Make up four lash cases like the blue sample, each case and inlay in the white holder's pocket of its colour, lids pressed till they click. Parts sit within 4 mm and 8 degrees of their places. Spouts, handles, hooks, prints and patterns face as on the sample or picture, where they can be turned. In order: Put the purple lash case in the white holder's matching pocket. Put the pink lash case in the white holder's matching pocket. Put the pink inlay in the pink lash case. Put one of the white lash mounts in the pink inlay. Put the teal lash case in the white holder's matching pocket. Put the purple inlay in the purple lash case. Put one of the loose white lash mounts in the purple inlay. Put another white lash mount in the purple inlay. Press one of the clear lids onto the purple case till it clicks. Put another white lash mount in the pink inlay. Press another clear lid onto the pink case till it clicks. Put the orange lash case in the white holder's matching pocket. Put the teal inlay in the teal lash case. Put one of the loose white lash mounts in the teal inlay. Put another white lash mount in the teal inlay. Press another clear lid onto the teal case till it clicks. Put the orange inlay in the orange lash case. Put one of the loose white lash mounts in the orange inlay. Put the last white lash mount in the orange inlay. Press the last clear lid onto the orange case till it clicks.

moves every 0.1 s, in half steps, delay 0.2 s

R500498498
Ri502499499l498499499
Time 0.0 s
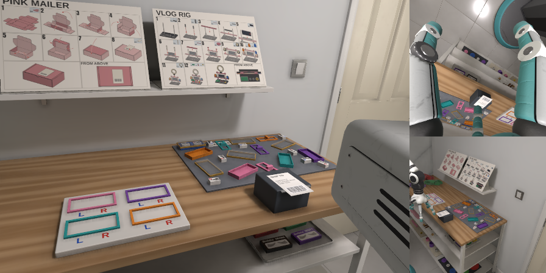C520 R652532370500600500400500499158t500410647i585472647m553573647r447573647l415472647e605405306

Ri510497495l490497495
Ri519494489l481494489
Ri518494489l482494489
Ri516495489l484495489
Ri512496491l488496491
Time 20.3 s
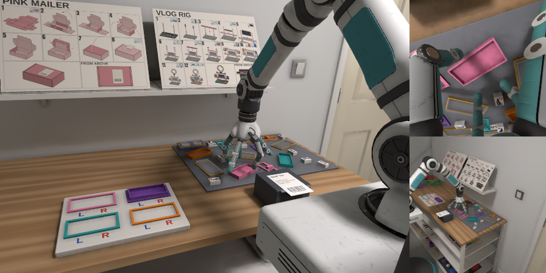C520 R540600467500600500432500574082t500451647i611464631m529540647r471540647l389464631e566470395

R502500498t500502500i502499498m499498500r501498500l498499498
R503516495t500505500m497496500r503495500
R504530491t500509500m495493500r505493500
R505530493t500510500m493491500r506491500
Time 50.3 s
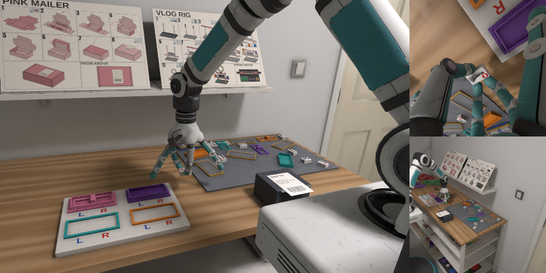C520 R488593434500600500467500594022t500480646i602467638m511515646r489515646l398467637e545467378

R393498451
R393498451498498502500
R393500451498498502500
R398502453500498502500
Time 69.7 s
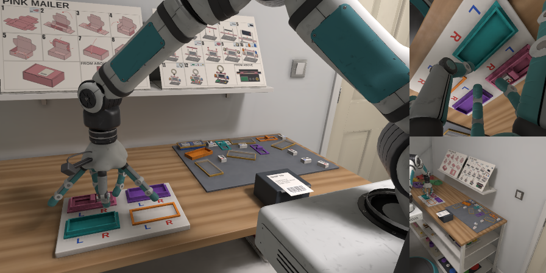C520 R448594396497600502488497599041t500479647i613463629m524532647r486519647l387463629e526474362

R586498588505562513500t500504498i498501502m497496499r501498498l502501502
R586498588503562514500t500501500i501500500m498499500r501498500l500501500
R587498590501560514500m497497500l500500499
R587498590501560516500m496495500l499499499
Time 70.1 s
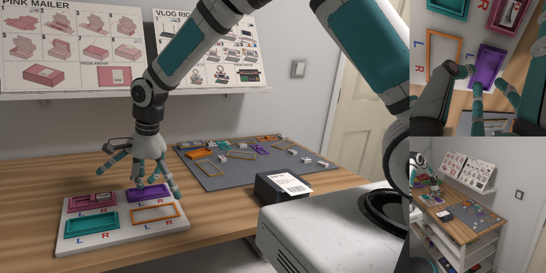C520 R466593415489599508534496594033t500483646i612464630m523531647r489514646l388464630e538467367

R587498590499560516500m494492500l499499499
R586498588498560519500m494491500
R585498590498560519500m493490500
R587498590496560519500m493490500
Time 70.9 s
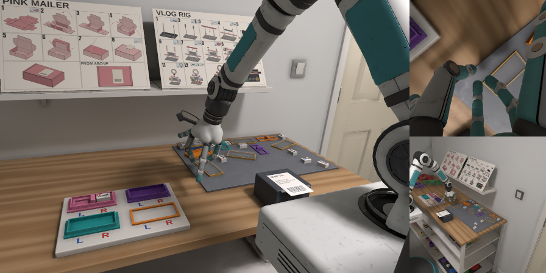C520 R502593455474595520593519532019t500484647i611464631m512517646r490513647l390464632e557463380

R587498590491556524500i503499497l497499497
R587498590489556525500t500499501l497499497
R587498590489556527500
R585502588489554527500
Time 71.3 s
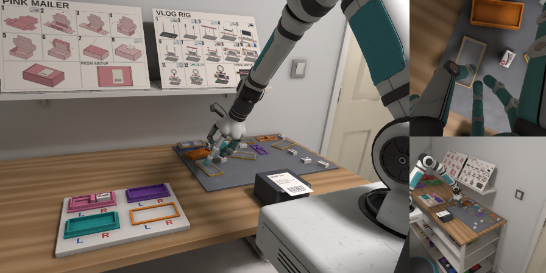C520 R520593474468591526593536489018t500483647i613463629m510514647r490514647l389464631e566465388

R582512587487552525500
R577524584489544523500
R571524591495526515500
R564516599499510506500
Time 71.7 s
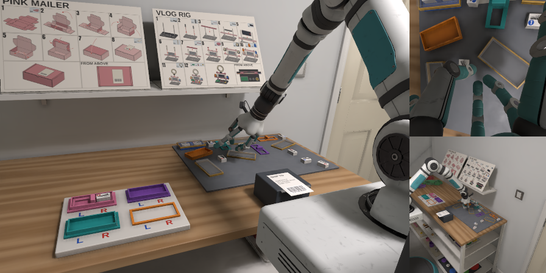C520 R538595494462587531572549452018t500483647i613463629m510514647r490514647l388463630e574471398

R560508599500502500500
R557502592
R547498574
R532496552
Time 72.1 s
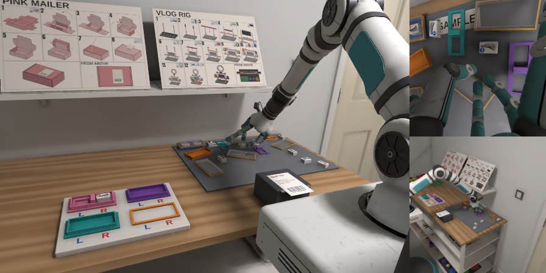C520 R552599515460586532566551445018t500483647i613463629m510514647r490514647l388463630e581484410

R516496525
R506498507
hold
hold
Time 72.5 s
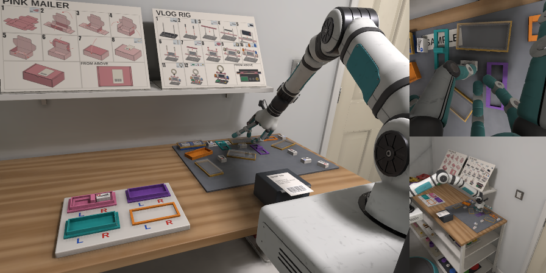C520 R557598524460586532566551445018t500483647i613463629m510514647r490514647l388463630e584492416

hold
hold
R497498497
R495498497
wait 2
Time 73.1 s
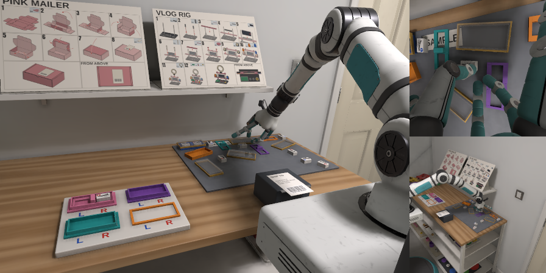C520 R557599524460586533566551445018t500483647i613463629m510514647r490514647l388463630e584492416

hold
R507510505
R511520512
R508522510
R503516503
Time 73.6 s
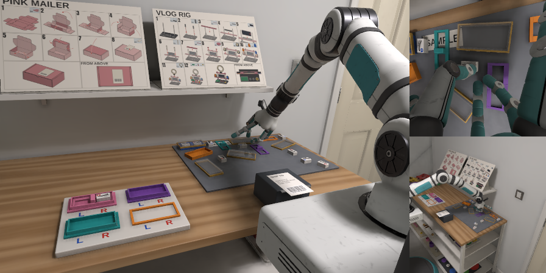C520 R557599525460586533566551445018t500483647i613463629m510514647r490514647l388463630e584493417

R502510498
R503506495
R512502489497500495500
R522498481492500490500
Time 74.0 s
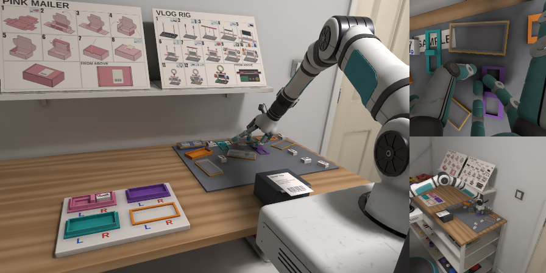C520 R558604526460586533566551445018t500483647i613463629m510514647r490514647l388463630e584497418

R531496473488500484500
R538498467486500481500
R540500467484500481500
R540500467484500481500
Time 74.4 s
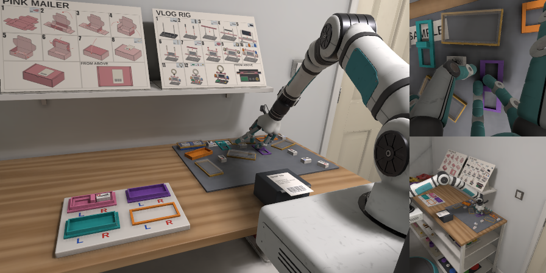C520 R563604523466590528569544443018t500483647i613463629m510514647r490514647l388463630e585495418

R540500467484500481500
R538500467484500481500
R534500470486500483500
R529498473488500484500
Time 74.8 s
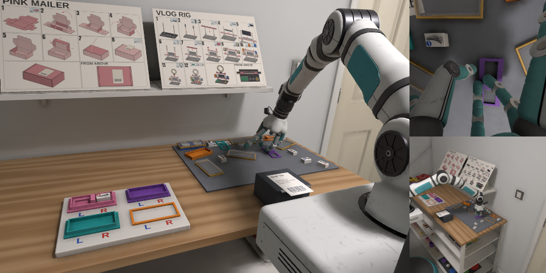C520 R571605516479596517574527439018t500483647i613463629m510514647r490514647l388463630e585493416

R517484482
R504468491
R493466487
R483474479
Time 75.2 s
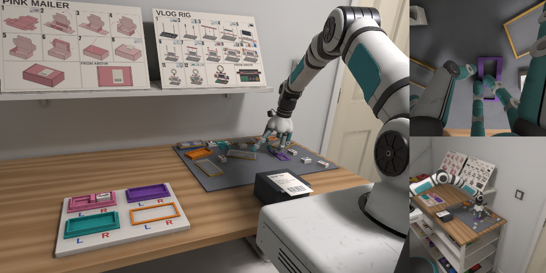C520 R578604510489599509576514437018t500483647i613463629m510514647r490514647l388463630e585492416

R486484483
hold
hold
hold
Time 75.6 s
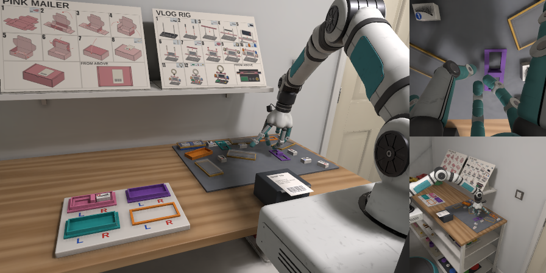C520 R575599507489599509576514437018t500483647i613463629m510514647r490514647l388463630e584487413

hold
R502498500500484498500t500499500m501501500r499501500
R504498499501466496500t500495500m503504500r497504500
R506498499503448493500t500492500m505507500r495506500
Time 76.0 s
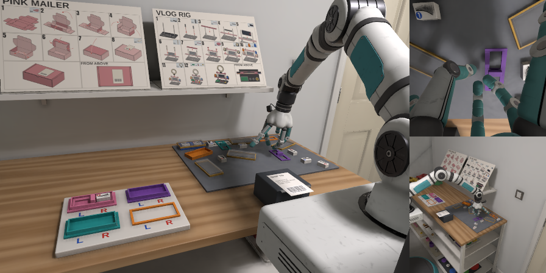C520 R575599507489599509577514438018t500483647i613463629m510514647r490514647l388463630e584487413

R508498498505434493500t500490500m506509500r494508500
R508498498505426493500t500490500m506509500r494509500
R510498498504424491500
R510498500504424491500
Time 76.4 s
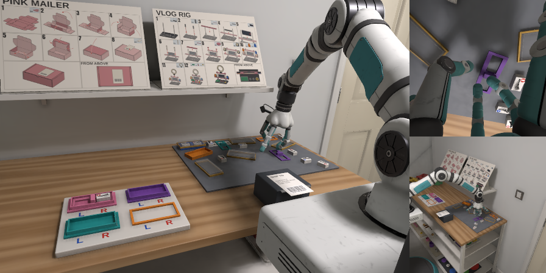C520 R576599508491599507596510475036t500474647i613463629m515521647r485520646l388463630e584488413

R508498500505422493500
R508498498503422493500
R510498498503422493500
R510498498501422494500
